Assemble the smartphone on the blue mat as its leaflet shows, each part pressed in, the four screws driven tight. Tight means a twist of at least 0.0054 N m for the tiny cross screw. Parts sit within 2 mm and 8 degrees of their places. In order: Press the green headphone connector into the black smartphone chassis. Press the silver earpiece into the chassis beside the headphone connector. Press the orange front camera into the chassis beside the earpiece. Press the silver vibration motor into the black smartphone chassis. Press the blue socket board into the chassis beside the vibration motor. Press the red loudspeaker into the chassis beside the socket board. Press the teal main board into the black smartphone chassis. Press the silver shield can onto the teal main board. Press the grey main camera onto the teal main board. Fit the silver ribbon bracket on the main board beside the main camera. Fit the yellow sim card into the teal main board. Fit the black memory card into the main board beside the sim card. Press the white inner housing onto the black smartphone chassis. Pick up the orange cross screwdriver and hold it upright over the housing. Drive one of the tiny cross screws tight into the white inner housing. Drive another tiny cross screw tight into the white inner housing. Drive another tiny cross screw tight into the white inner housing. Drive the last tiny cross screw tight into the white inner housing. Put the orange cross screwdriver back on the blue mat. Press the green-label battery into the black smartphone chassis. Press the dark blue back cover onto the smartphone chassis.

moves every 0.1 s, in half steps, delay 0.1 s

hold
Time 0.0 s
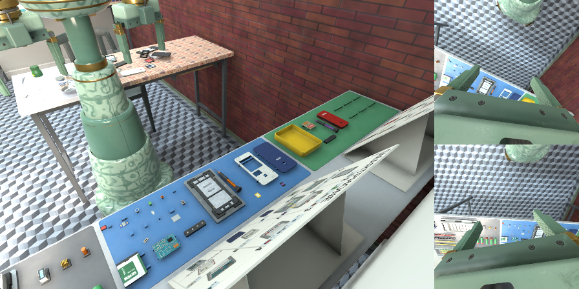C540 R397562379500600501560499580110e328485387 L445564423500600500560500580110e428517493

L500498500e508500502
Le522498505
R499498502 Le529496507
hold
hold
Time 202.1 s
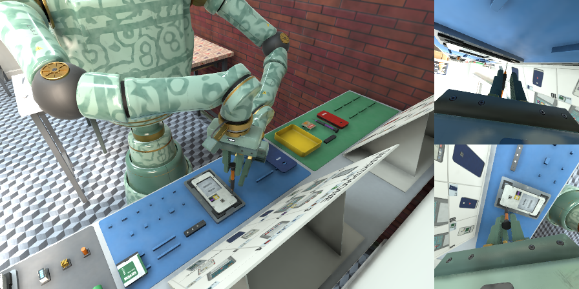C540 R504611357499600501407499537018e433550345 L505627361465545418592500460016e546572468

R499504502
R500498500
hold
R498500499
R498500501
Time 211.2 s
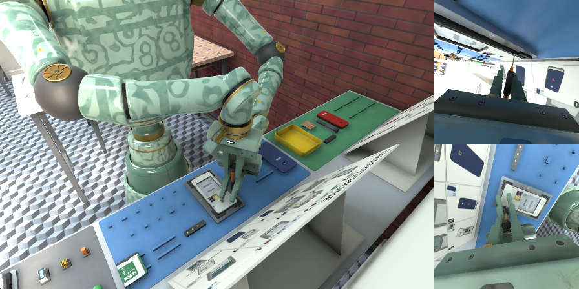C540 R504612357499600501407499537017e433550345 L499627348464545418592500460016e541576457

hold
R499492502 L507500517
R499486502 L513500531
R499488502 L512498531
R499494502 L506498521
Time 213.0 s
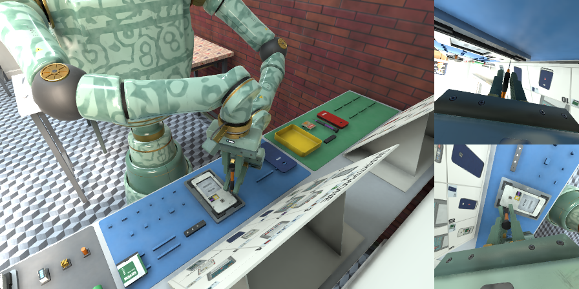C540 R504612357499600501407499537017e433550345 L502627354464546418592500460016e543575462

R500502500 L498500501
R498504499 L495500503
L495500503
L496498501
hold
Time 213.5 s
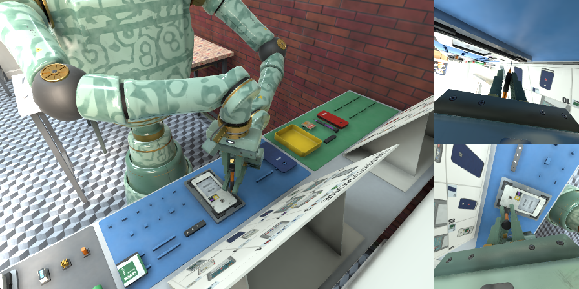C540 R504612357500600501407499537017e433550345 L501627354464546418592500460016e543576463

hold
L498500501
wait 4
L498500499
L497500497
L495500494
L495500494
L495500496
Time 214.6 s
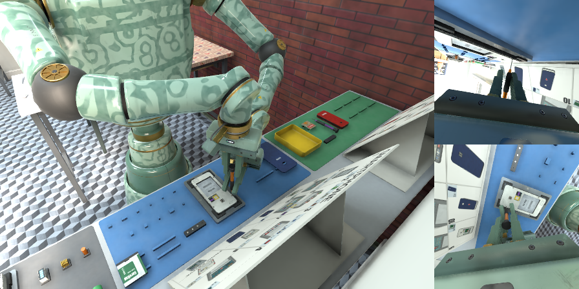C540 R504612357499600501407499537017e433550345 L501627353465545418592500460016e542576462

L497498497
L499498498
L501500496
R499502502 L503500497
R499498502 L504500499
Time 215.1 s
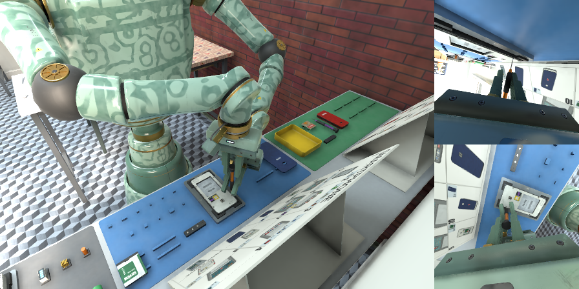C540 R504612357499600501407499537017e433550345 L500627353464545418592500460016e542576461

R499494502 L506498506
R500490500 L507498511
R499490502 L503500509
R499492502
hold
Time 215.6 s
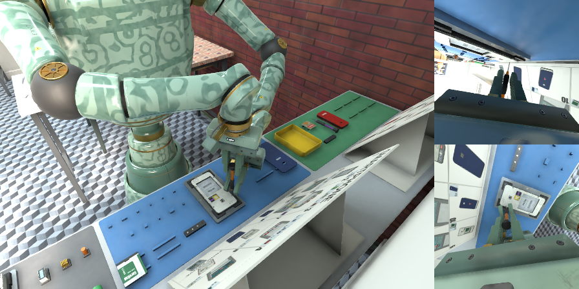C540 R504610357499600501407499537017e433549344 L502627354464546418592500460016e543575462

hold
hold
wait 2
R492492485 L507498519
R481486465498500501500 L510498535
R462488453 L499500531
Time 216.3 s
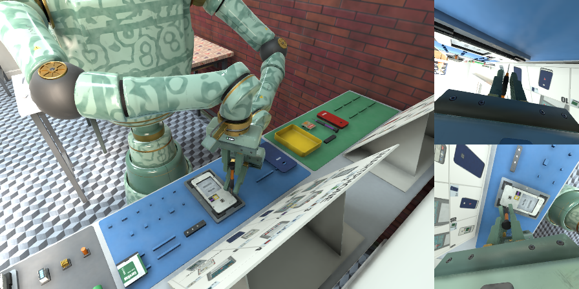C540 R503609356499600501407499537017e432549344 L502627355464546418592500460016e544575464

R444494449 L481500515
R431498445 L468502494
R430500447 L463500478
R441504455 L471500479
R455512463 L483500488
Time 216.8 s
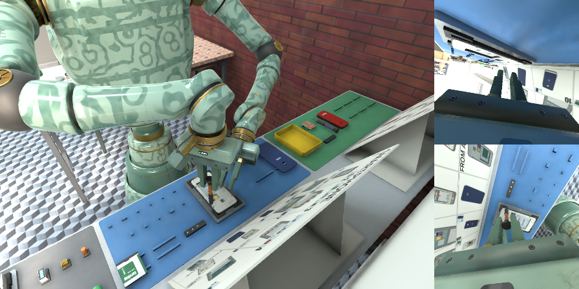C540 R489608342499600500407500537017e417548334 L497627357464546418592500460016e540579467

R474516475 L493500496
R487516488
R495512494
hold
R500500500
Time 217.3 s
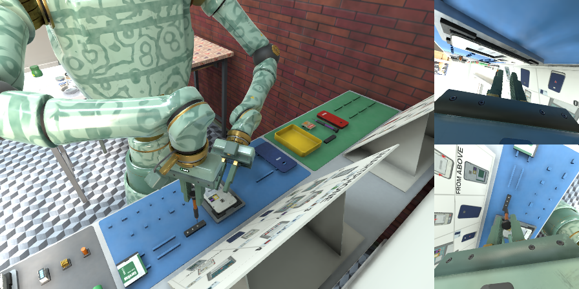C540 R482612336499600500407499537017e411550332 L495627355464545418592500460016e538581465

hold
L498500499
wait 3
R500500500 L499498502
R498504499
R498506499
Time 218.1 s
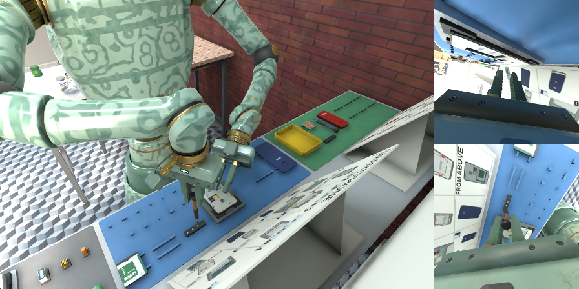C540 R482612336499600500407499537017e411550332 L495627355464545418592500460016e538581465

R498506499
R500504500
R500504500
R499504502
R499504502
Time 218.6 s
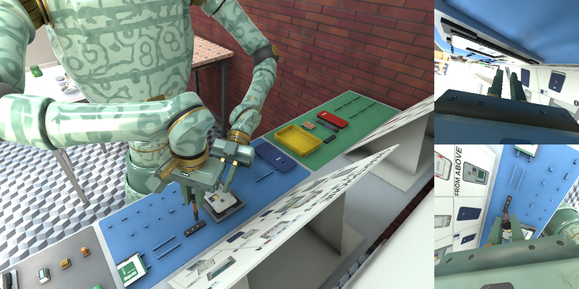C540 R482614336499600500407499537017e411551332 L495627355464545418592500460016e538581465

R500504500
R500498500
hold
hold
hold
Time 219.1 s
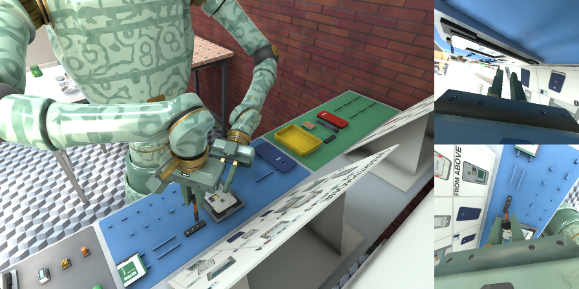C540 R482614336499600500407499537017e411551332 L495628355464545418592500460016e538581465

hold
hold
hold
R499496502
R499494502
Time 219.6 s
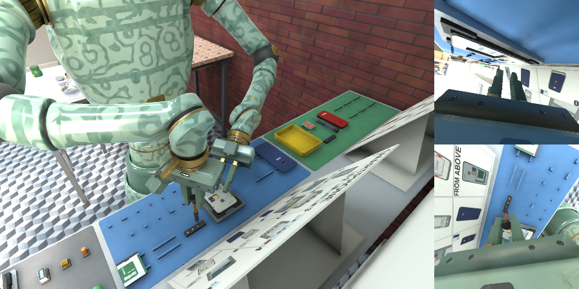C540 R482614336499600500407499537017e411551332 L495627355464545418592500460016e538581465

R498492499
R500492500
R499492502
R501492502
R501494502
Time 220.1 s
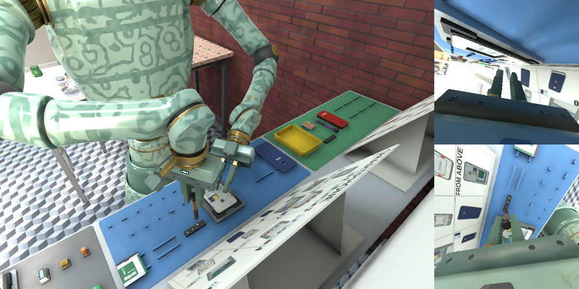C540 R482612336499600500407499537017e411550332 L495627355464545418592500460016e538581465

R499496502
hold
hold
hold
hold
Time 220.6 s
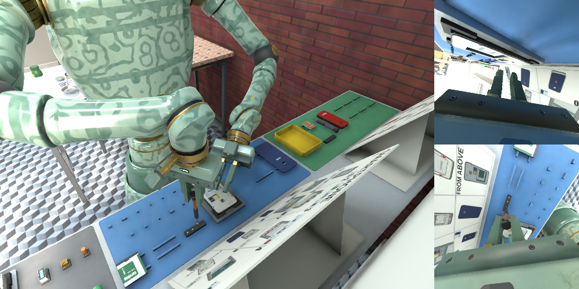C540 R482611336499600500407499537017e411550332 L495627355464545418592500460016e538581465

hold
hold
hold
R506486508 L496500493
R514474517501500498500 L491498483
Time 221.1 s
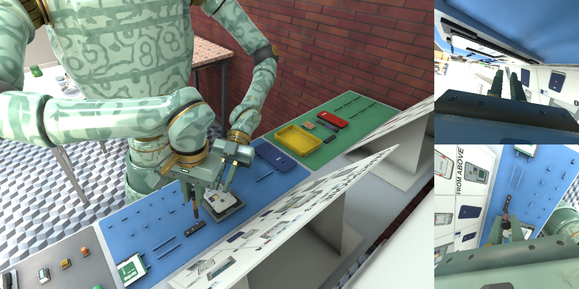C540 R482611336499600500407499537017e411550332 L495628355464545418592500460016e538581465

R524480532 L493498483
R533492543 L495498488
R536498547 L497500495
R532500539
R520504525
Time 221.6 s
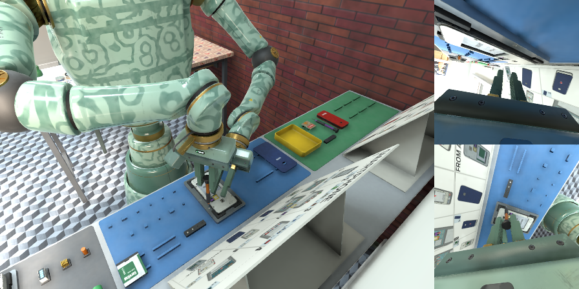C540 R490608346499600500407499537017e418548334 L493628352464545418592500460016e537582462

R507510512
R501508504
R501504502
hold
hold
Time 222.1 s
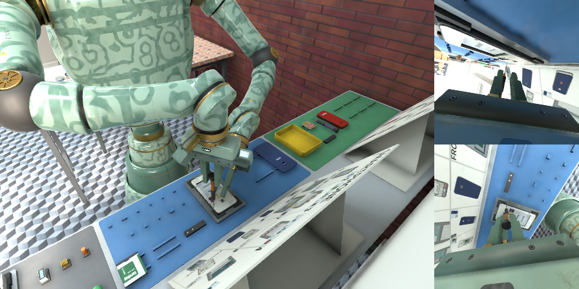C540 R492610348499600500407499537017e421549336 L493627352464545418592500460016e537582462

hold
hold
hold
hold
hold
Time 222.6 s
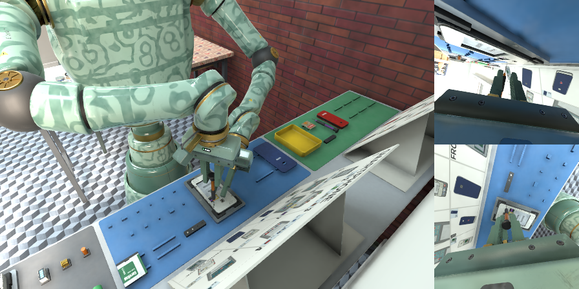C540 R492610348499600500407500537017e421549336 L493627352464545418592500460016e537582462

hold
hold
hold
hold
R498500499
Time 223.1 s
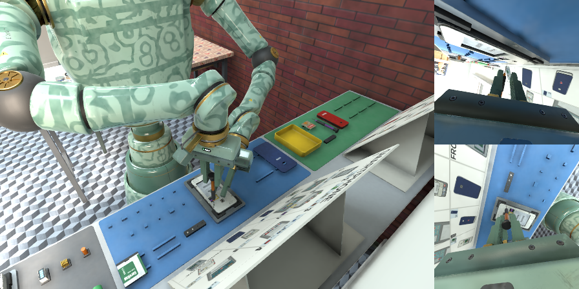C540 R492610348499600500407499537017e421549336 L493627352464545418592500460016e537582462

R496502499
R496504499
R498504499
R500504500
hold
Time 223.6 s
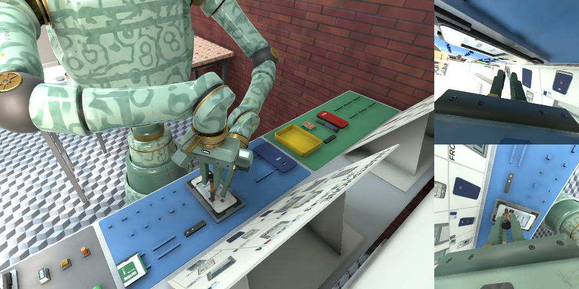C540 R492611348499600500407499537017e420550336 L493627352464545418592500460016e537582462

R499502502
R499504502
R500504500
R500500500
hold
hold
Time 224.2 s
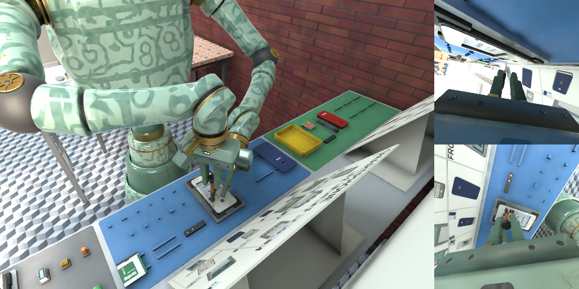C540 R492611348499600500407499537017e421550336 L493627352464545418592500460016e537582462

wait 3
L492498491
R498502499 L487498481
R498504499 L486498479
L488498484
L490498493
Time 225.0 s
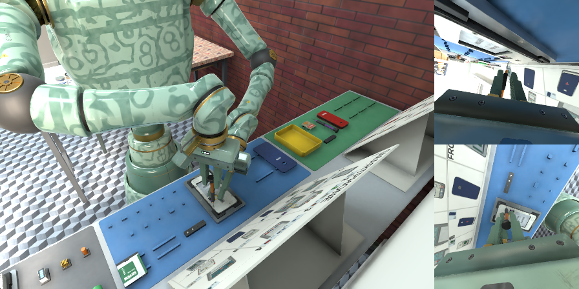C540 R492611348500600500407500537017e420550336 L491627349464545418592500460016e535583459

L492498500
L491498495
L491500487
L489500480
L488500478
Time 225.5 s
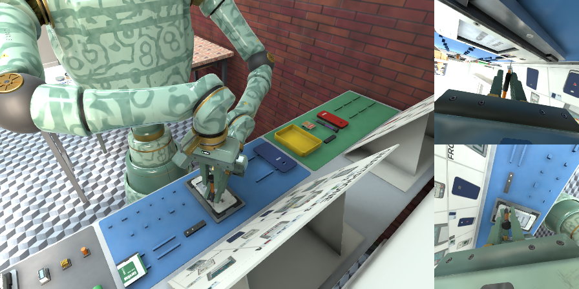C540 R492611348500600500407500537017e420550336 L489627346465545418592500460016e533584457

L486500477
L486498477
L487498479
R500504500 L491498483
R500504500500500500500 L502498488
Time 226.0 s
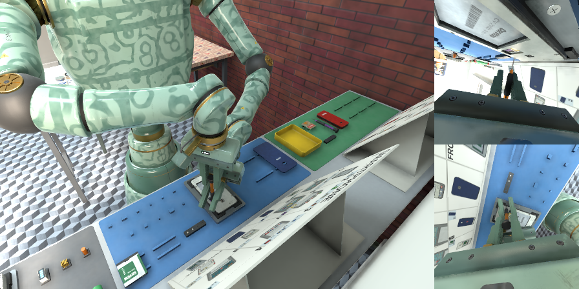C540 R492612348499600500407499537017e420550336 L486627340464545418592500460017e530584451

L511498493
L514500502
L509500513
L511500520
L511500524
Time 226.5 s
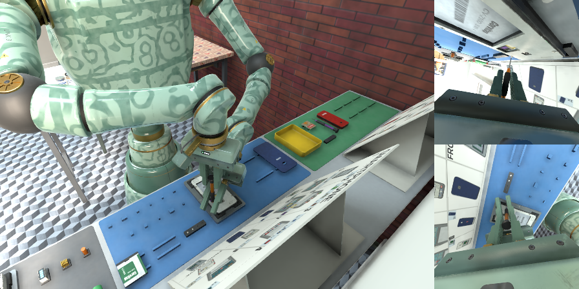C540 R492612348500600501407499537017e420550336 L488627340464545418592500460016e531583450

L511500526
L509500524
L508498521
L505498518
L498500512
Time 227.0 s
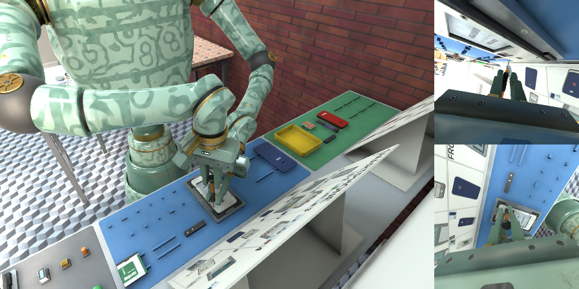C540 R492612348500600500407500537017e420551336 L491627346464545418592500460016e534583457

L489500507
L489500496
L489500488
L489500480
L486500477
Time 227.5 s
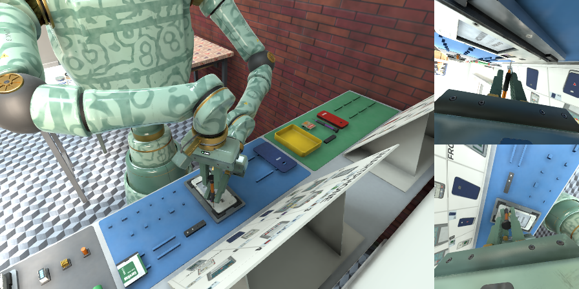C540 R492612348500600500407500537017e420550336 L489627347464545418592500460017e533584457

L487498475
L486498477
R500504500 L487498479
L493500483
L502500488
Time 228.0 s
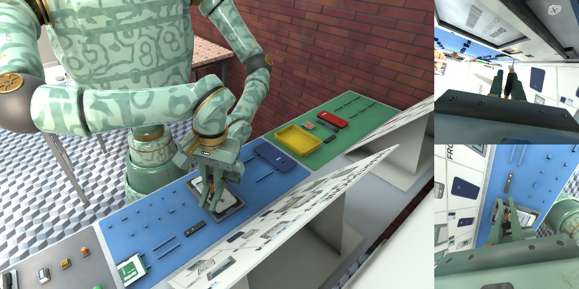C540 R492612348499600501407499537017e420550336 L486627340464545418592500460017e530584451

L511498493
L512498502
L509500513
L511500520
L511500524
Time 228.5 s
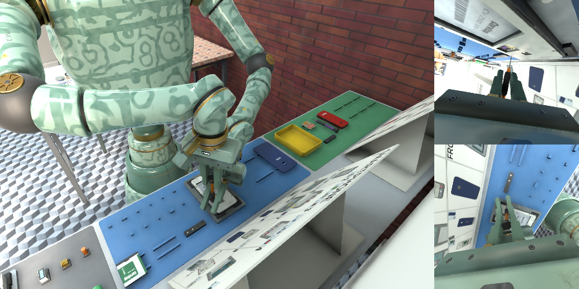C540 R492612348500600501407499537017e420550337 L488627340464545418592500460016e531583450

L511500524
L509500524
L508498521
R498504501 L505498518
L498500514
